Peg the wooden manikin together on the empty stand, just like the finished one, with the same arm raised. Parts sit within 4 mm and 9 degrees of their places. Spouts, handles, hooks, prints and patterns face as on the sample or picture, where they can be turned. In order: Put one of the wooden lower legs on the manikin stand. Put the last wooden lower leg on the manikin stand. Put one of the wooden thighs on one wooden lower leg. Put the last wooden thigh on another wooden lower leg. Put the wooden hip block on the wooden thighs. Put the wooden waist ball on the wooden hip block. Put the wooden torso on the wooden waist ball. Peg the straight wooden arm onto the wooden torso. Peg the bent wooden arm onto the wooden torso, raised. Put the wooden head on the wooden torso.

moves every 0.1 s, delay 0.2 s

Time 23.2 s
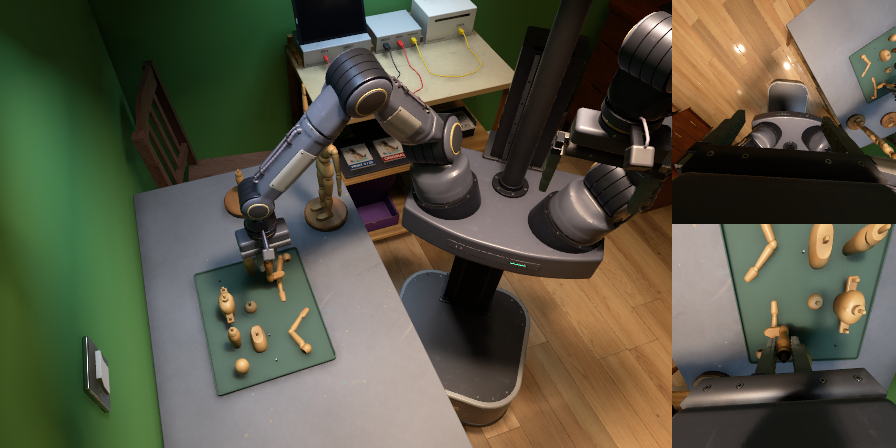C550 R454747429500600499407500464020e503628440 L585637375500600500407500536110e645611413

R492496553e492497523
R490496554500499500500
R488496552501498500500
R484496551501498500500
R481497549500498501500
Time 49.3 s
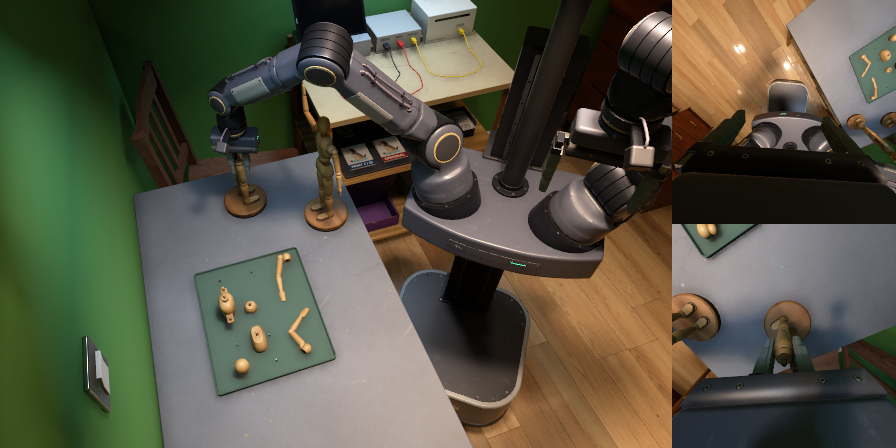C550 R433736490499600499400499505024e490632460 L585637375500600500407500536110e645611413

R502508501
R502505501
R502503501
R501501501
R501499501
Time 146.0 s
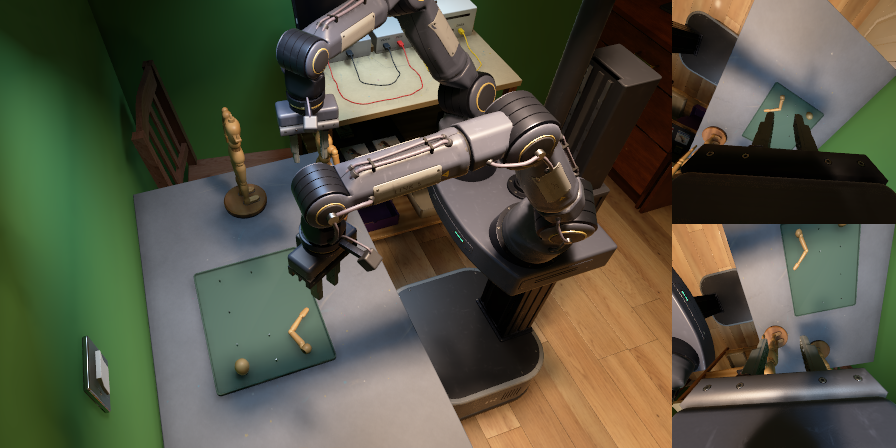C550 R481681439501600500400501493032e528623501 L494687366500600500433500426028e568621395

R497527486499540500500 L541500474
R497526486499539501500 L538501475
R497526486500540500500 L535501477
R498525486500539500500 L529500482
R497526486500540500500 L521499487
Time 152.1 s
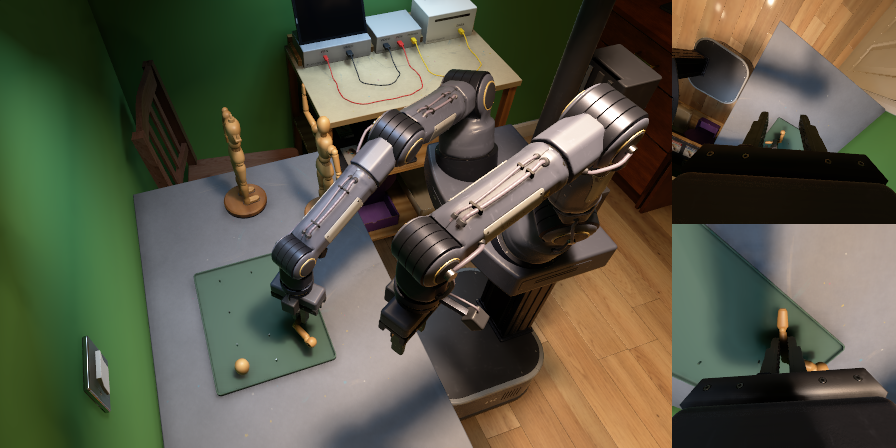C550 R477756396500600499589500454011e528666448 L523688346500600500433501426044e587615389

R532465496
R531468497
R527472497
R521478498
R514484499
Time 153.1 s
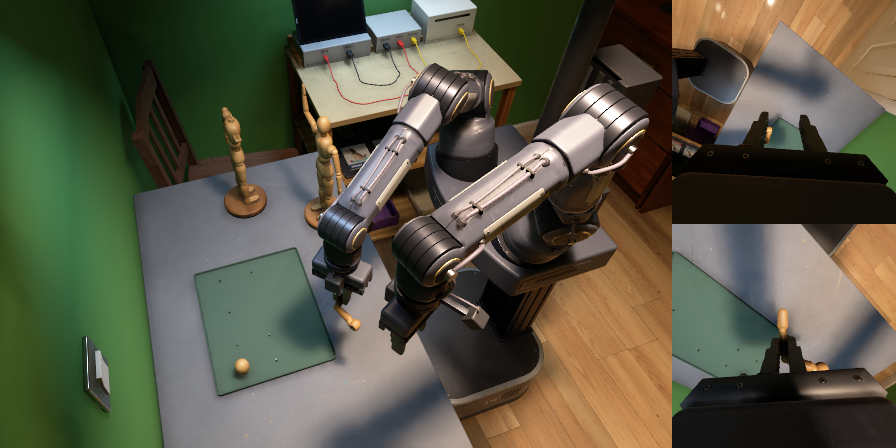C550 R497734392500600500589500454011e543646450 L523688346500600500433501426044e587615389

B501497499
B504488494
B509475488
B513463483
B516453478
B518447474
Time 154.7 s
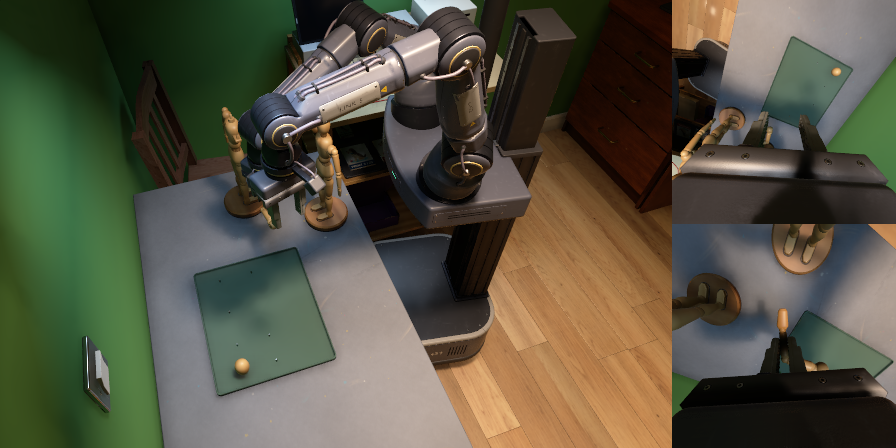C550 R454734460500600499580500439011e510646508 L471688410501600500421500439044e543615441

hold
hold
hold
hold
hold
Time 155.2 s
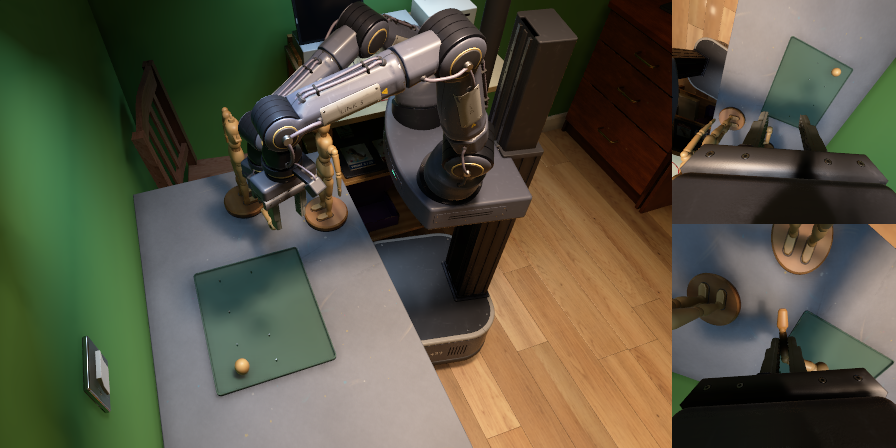C550 R454734459500600500580500439011e509646508 L472688409500600500421501439044e542615440

R501493502
R500486504500499500500
R499479510500494500500
R498476515500488500500
R498475516500480500500
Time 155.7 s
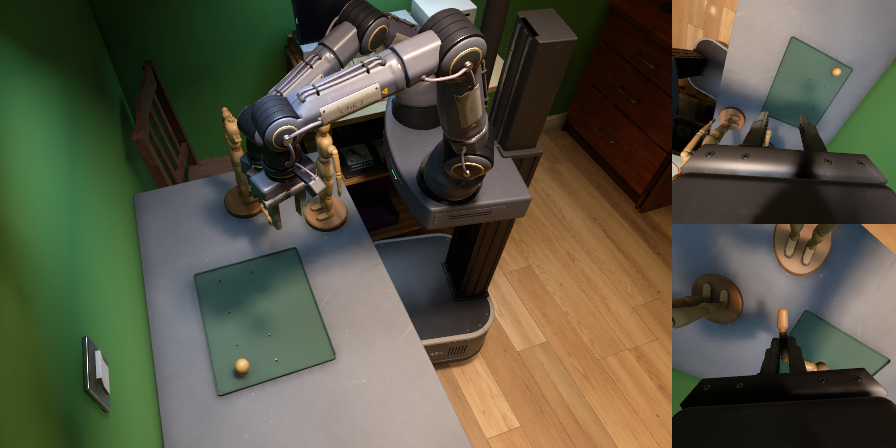C550 R454729461500600500582500443011e510643510 L472688409500600500421501439044e542615440

R498477515500474500500
R499479513500471500500
R499481511500471500500
R500481510500471500500
R500481509500471500500
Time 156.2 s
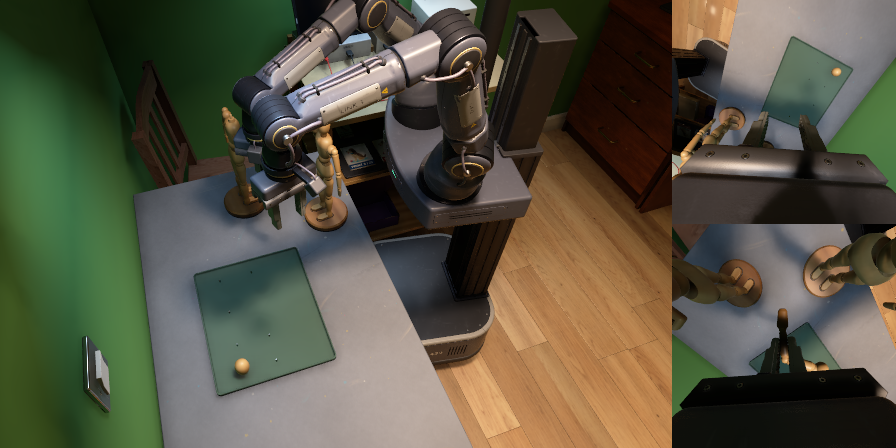C550 R453717467500600500599500487011e509636518 L472688409500600500421501439044e542615440

R500482509500471500500
R500482508500471500500
R501480507500470500500
R502479507500471500500
R503478506500471500500
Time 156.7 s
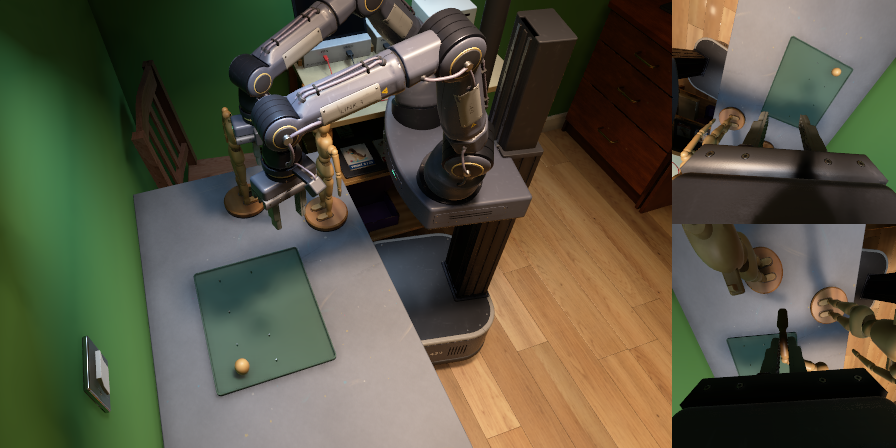C550 R452707471500600500591500541011e508632525 L472688409500600500421501439044e542615440

R505479504500470500500
R507482501500471500500
R508484499500471499500
R508486497500471500500
R509488496500471500500
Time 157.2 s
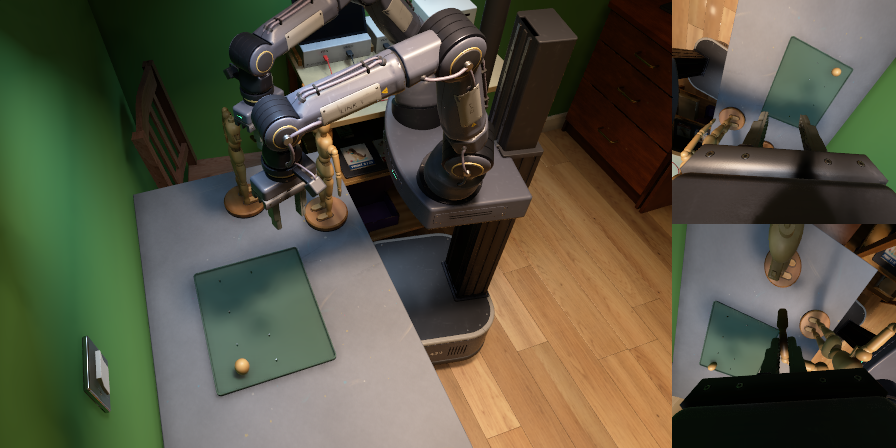C550 R455696472501600500555500584011e508629529 L472688409500600500421501439044e542615440

R510491496500471500500
R510493497500471500500
R509494501500471501500
R508495504500471503500 L501499503
R506495507499472509500 L499499511500502500500
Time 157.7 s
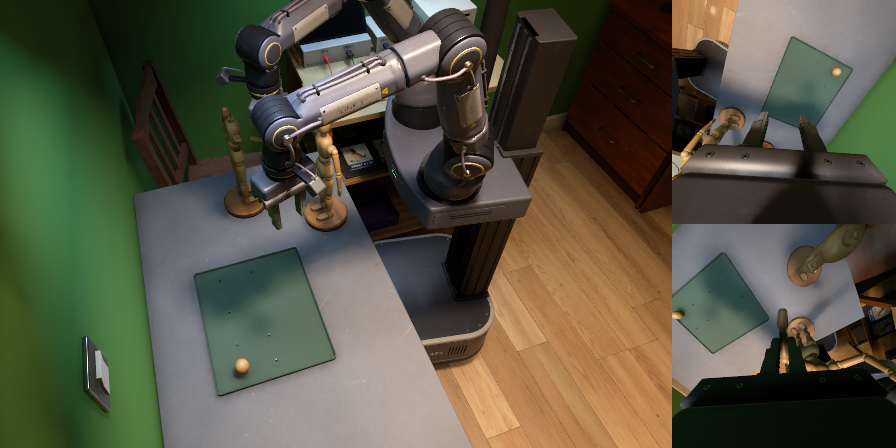C550 R459692470500600500503500600011e509628531 L472688409500600500421501439044e542615440

R505495508498474514500 L498498520500506500500
R505494511497477518500 L496498531500518500500
R505494514494478521500 L495498540500529500500
R505495517492480522500 L494498544500535501500
R504495519490481521500 L494498543500537501500
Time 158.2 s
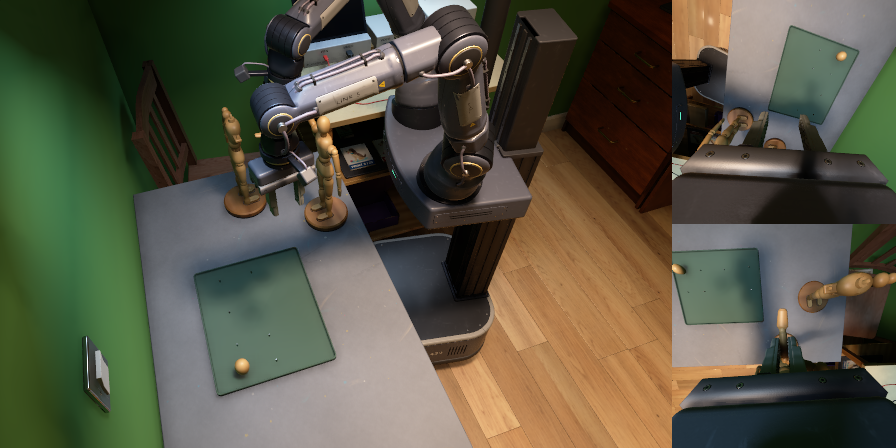C550 R462689475474596490456497590011e519617546 L470688421501600500408501461044e544614442

R505495520489482521500 L494499542500538500500
R506494523487482521500 L494499543500539500500
R507494522485482520500 L494498543500539500500
R507495520485483518500 L495498541500537500500
R506497514489488513500 L496499530500527500500
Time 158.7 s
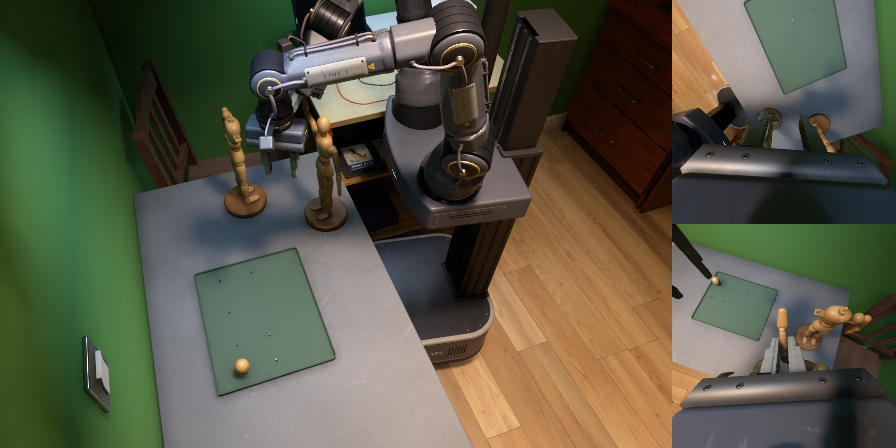C550 R464687486448574456430492571011e533610571 L466687444500600500405500531044e543614445

R504498506493493508500 L498500517500515500500
R503498502495495505500 L499500511501511500500
R504499503495495504500 L500499511501510500500
R503499504495495505500e514496490 L500499512500510500500
R504499504495495505500e515496486 L499499512500510500500
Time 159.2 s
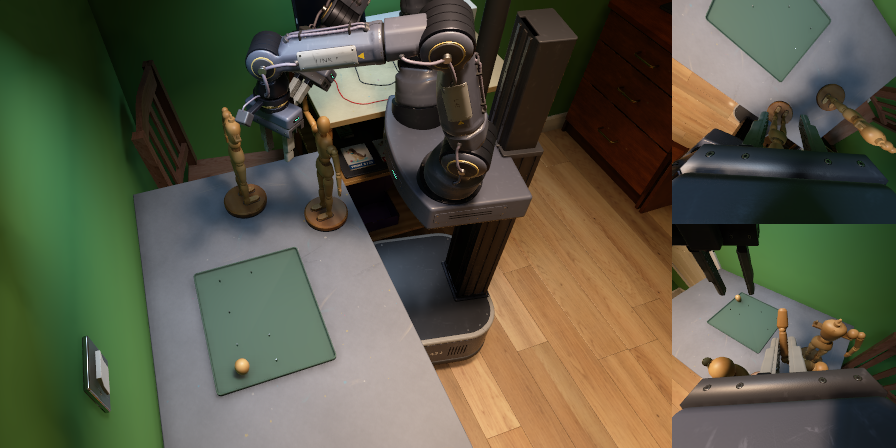C550 R466686490446557438420490560011e539610578 L464687455501600500422500562044e541614447

R504498504495495505500 L499499512500511501500
R503497506490492508500 L497499522500520501500
R505496508483487513500 L495499534500531500500
R506496508479483515500 L494498542500538500500
R507499506479482513500 L494499542500538500500
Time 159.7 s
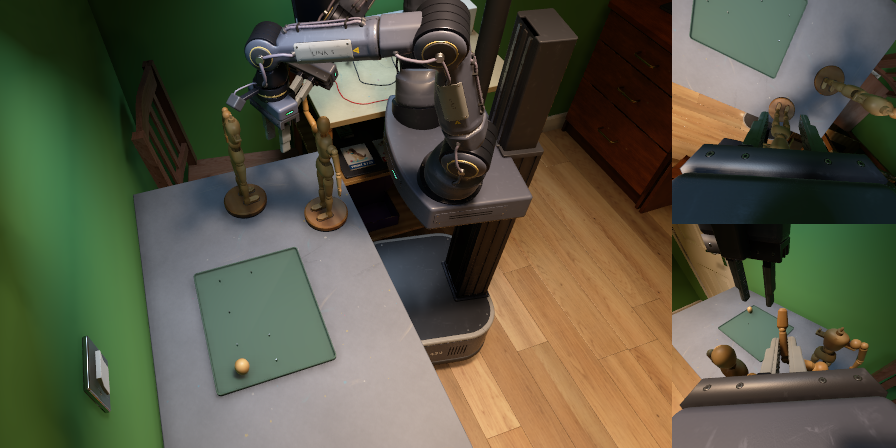C550 R468684493450536421413487548011e542608573 L462687466500600500448500586044e538615449

R508502501479483511500 L494499541500538500500
R509504498481485509500 L494499541500537500500
R507508495485489506500 L495499539500533500500
R504511493490494503500 L495499534501526500500
R503512493494497502500 L496499526501517500500
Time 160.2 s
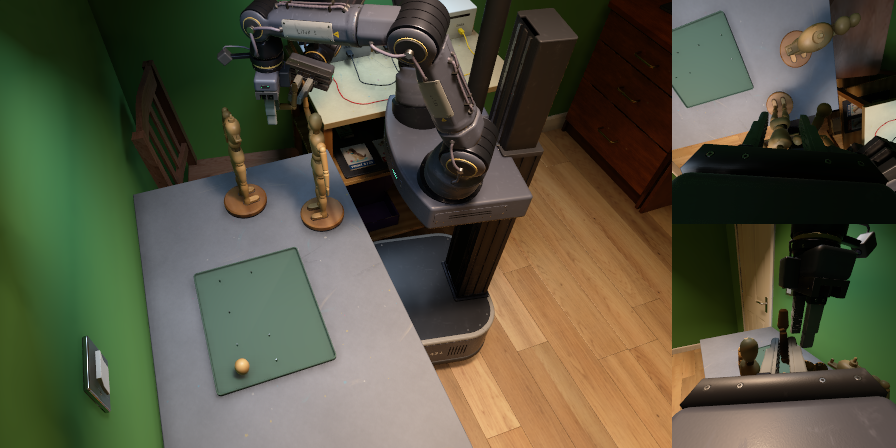C550 R471682494473500404405483527012e523613558 L459686489500600499515501599044e529618456

L497499518500508500500
L498499509
hold
hold
hold
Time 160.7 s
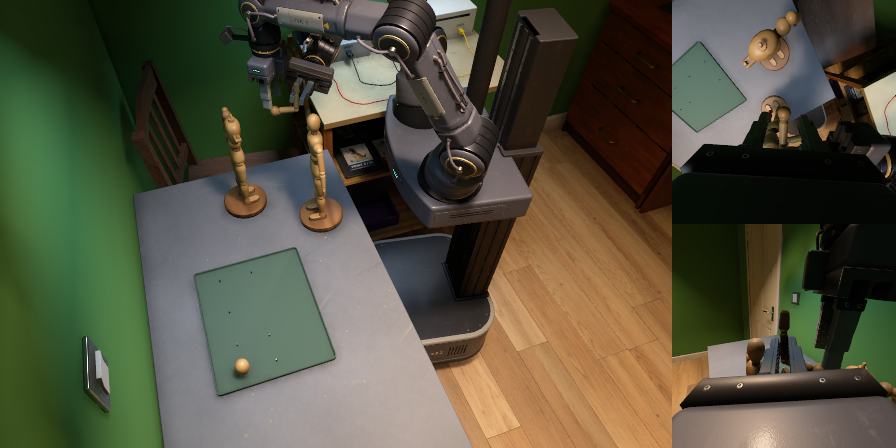C550 R472682493476496403404484525012e520614556 L457686498500600500531500595044e525620460

hold
L500500498
L499500497
L498500496
hold
hold
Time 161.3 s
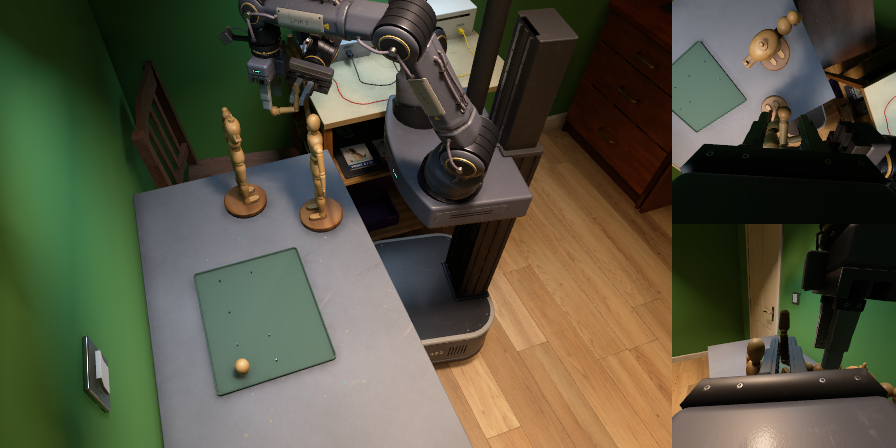C550 R472682493476496403404484525012e520614556 L457686497500600500531500595044e525620460

L500500499
hold
R499510496 L500499499
R499509496 L500498499
R500508496 L500497499
R500507496
R499506497 L500498499
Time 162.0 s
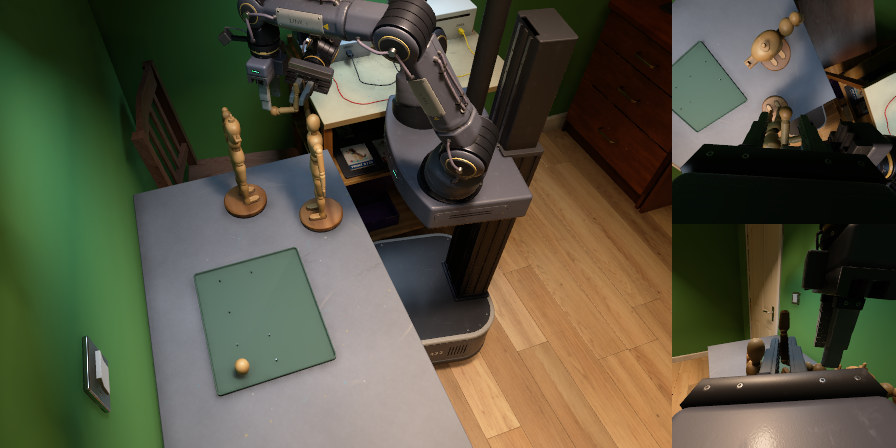C550 R472682493476496403404484525012e520614556 L457686497500600500531500595044e525620460

R499505497 L500497500
R499504497 L500497500
R500503497 L501497500
L501497499
R500502498
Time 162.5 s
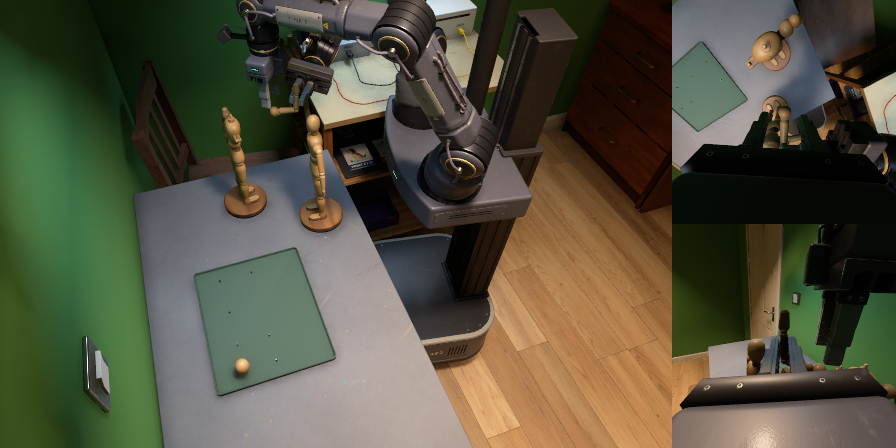C550 R472682492476496403404484524012e520614556 L457684497500600500531500595044e525619460

R499502499 L501498500
L501499500
hold
hold
hold
hold
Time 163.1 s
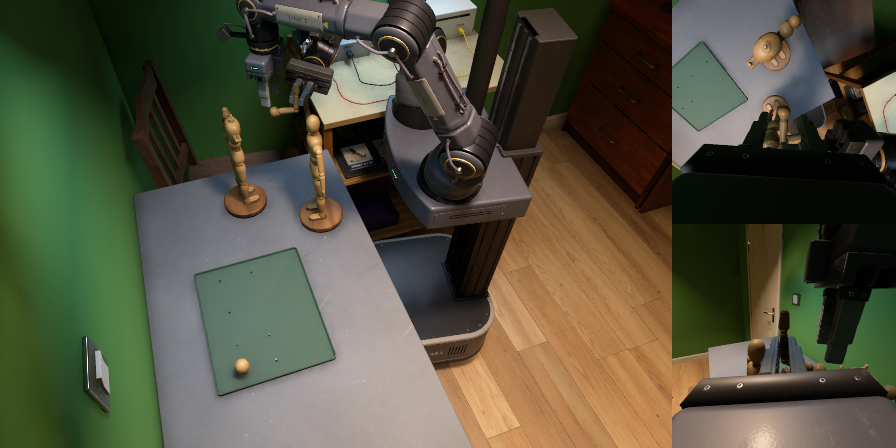C550 R472682492476495403404484525012e520614556 L457684497500600500531500595044e525619460

hold
L502500501
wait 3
R500501499 L501499500
L501498500
R499500499
R499499499500500502500 L502498500
L502498500
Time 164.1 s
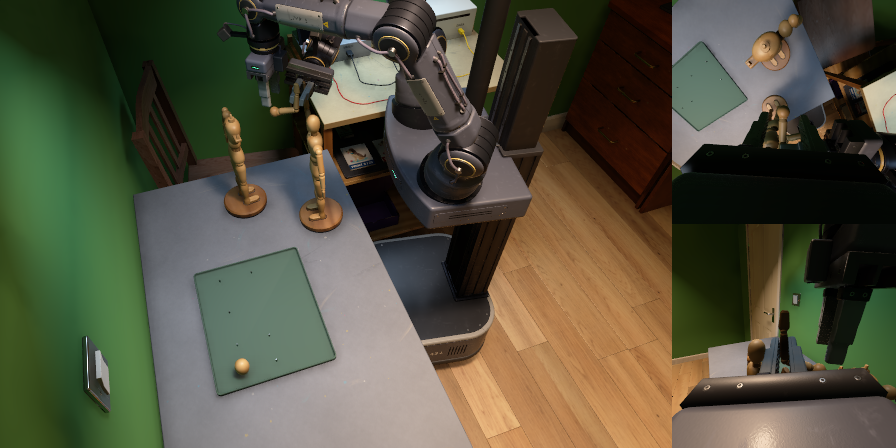C550 R472682492476495403404484525012e520614556 L457683497500600500531500595044e525619460

R500498500 L501498500
R500497500 L501497500
R499496500 L501497500
R500497500 L501497500
R500497500 L501497500
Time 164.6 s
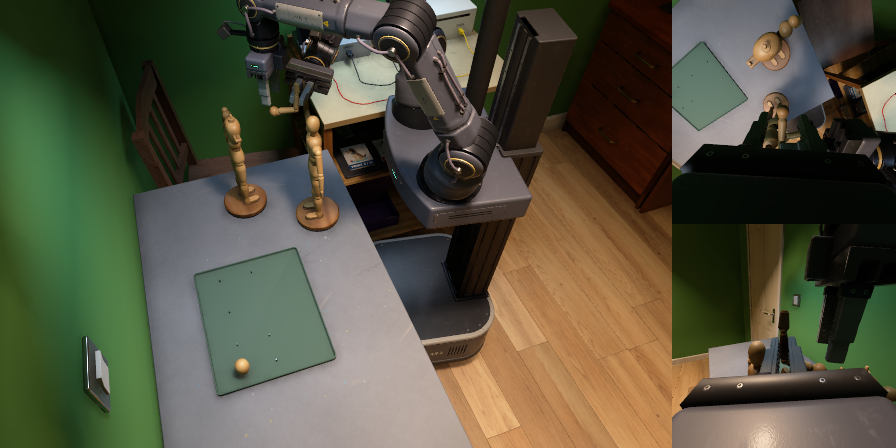C550 R472681492476495403404484524011e520614557 L457682497500600500531500595044e526619460

R501497500
hold
hold
hold
L500508502500499499500
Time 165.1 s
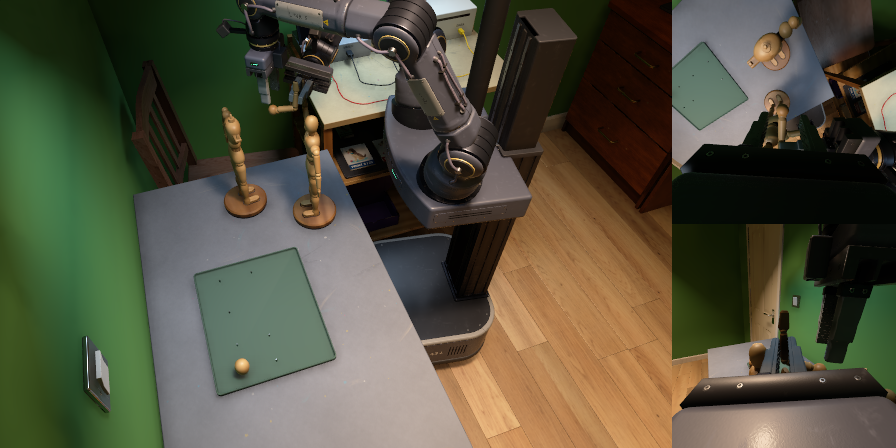C550 R472681492476495403404484525011e521614557 L457682497500600500531500595044e526619460

R500500501 L498516503499497498500
R499501502 L498520503499496497500
R499501503 L500519502499497497500
R500501502 L501518501
R500501502 L502514500
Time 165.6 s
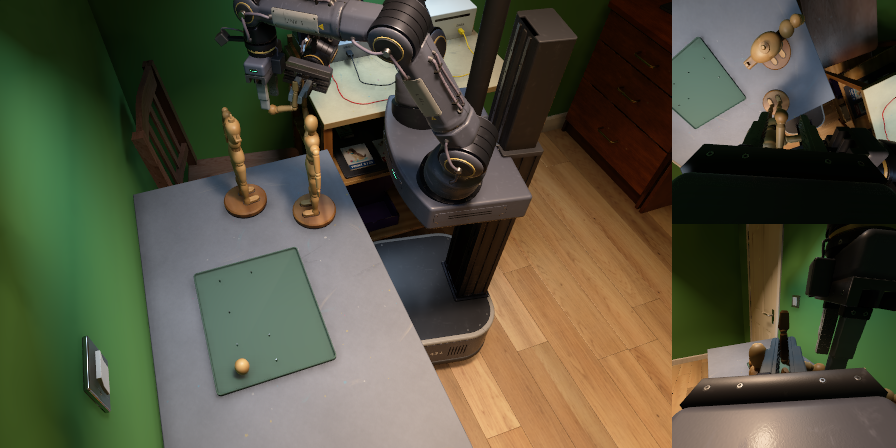C550 R471681493476494403404484525011e520614557 L456689498504600499527500596044e522621462

R500501502 L502508500
hold
R501501501501500502500 L501500500
hold
hold
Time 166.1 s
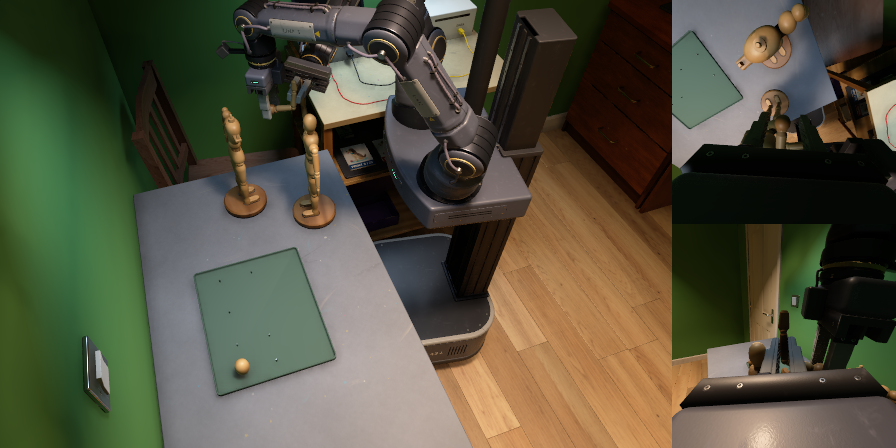C550 R470681494476494403404484525011e519615557 L456694499505600498527500596044e521622462

R501500499501500502500
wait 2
L501499500500500500460
L501499500500500500460
L501499500500500500460
hold
L502500499500500500467
hold
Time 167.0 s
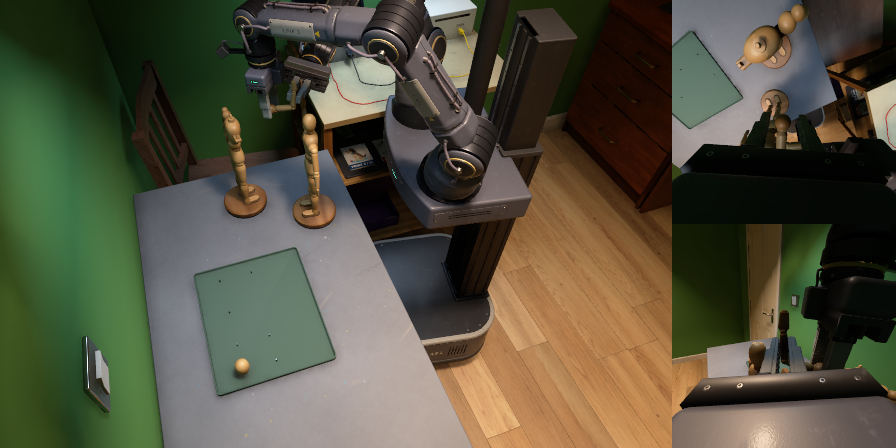C550 R470681494476495403404484525011e519615557 L456694499505600498527500596026e521622462

hold
R501500500
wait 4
R501500500500501501523
hold
hold
hold
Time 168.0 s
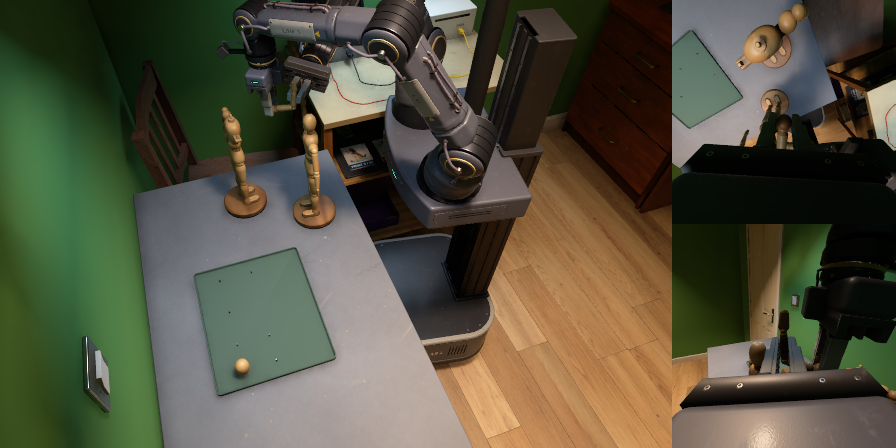C550 R470681494476495403404484525011e519615557 L456694499505600498526500596021e521622462

hold
R501499500500500501500
hold
hold
hold
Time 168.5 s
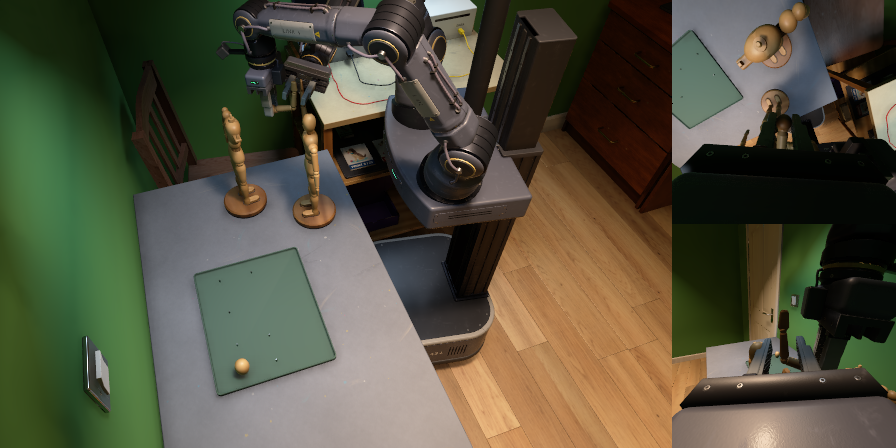C550 R470681494476495403405483525034e519615557 L456694498505600498527500596021e521622462

L501499500
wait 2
L500498496
L498495488
R502495501 L493494482501509500500
R503487504 L487496481501523501500
R503481507 L480501485501533502500
R502481509 L474506490501537502500
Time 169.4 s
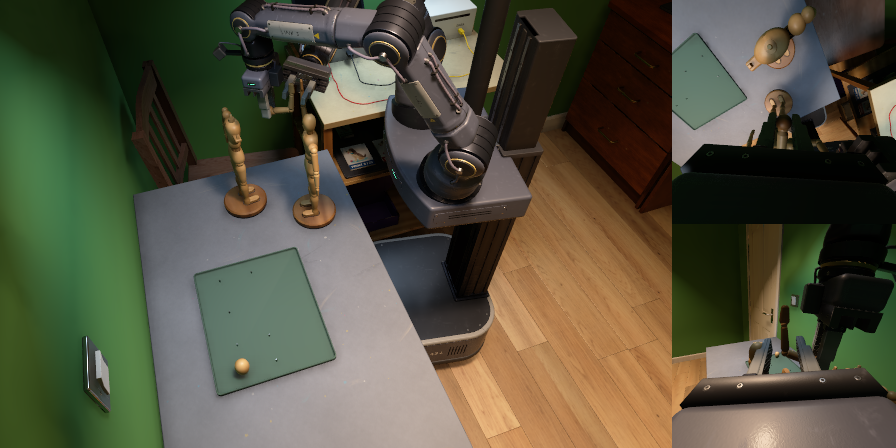C550 R471680494476495403405483525034e522613560 L454692493505600499536499593021e520623459

R496484513500501500500 L472509493501536502500
R486488519500503499500 L473510494501534502500
R477493525500505498500 L479508494501525501500
R471497528500506498500e492503500 L485506494501514501500
R468502528500507498500 L492503496501506501500
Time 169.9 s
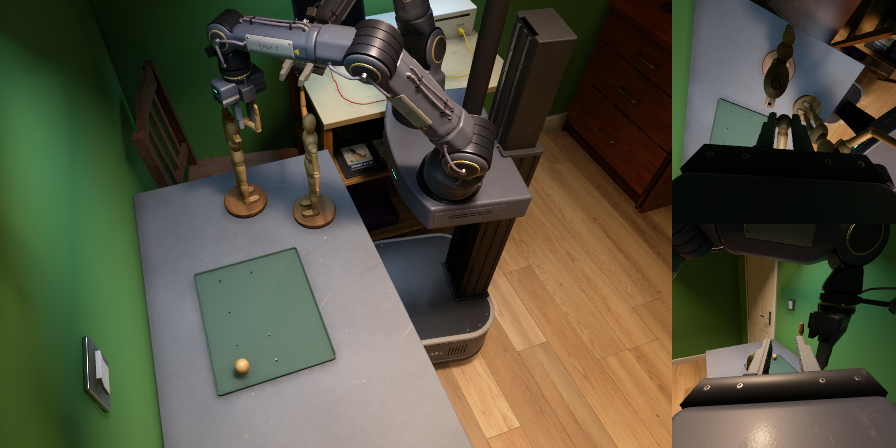C550 R466672502473495404405484528034e527611569 L439696488501600499585499552021e510631457

R467507528500508498500 L497501497
R470515525499508498500
R474526521499509497500
R480535513500509497500 L502500500
R488539505500508498500e465520481
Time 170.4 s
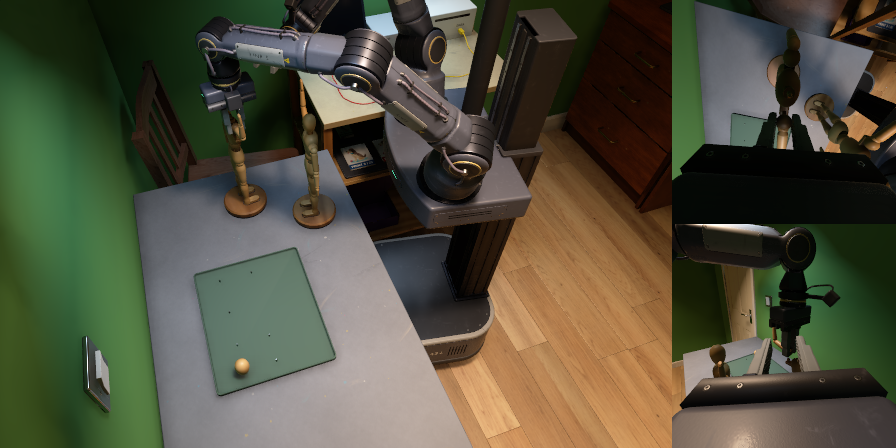C550 R449677517459496409409488541034e516616565 L436698486500600500590500545021e508633457

R493542499499508498500e464524479
R495544495499507498500e463527481
R495540491500507498500e468527481 L501499500
R493538484500508497500
R491528476499508497500
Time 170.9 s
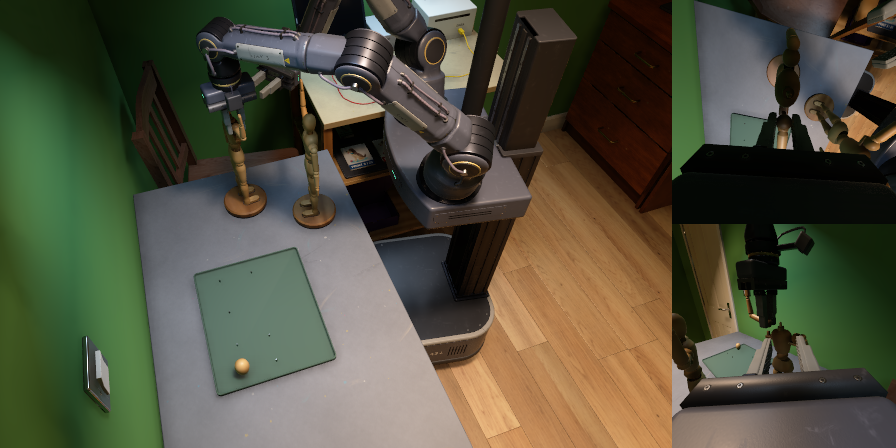C550 R443699518447497415416493553034e497629555 L436698486500600500589500545021e508633457

R490514470499507498500
R491505470499505499500
R494500478500503499500
R497499487
R499499495
